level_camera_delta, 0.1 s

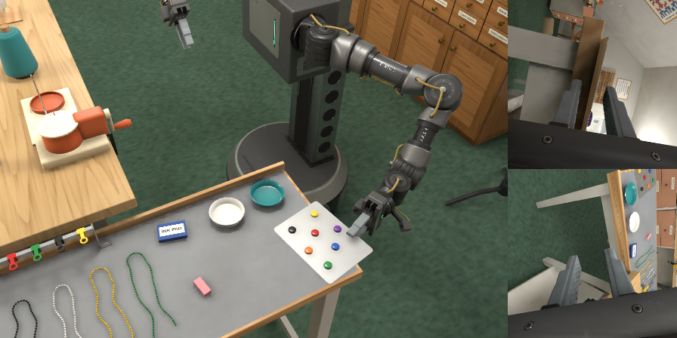R -190 717 1195, 33 71 -62, 33 -70 -63, 30. L 238 946 682, -66 0 -75, 0 -100 0, 28. Camera 946, 0 72 69, 100 0 0

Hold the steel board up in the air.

R500500500 L497500495500500500500
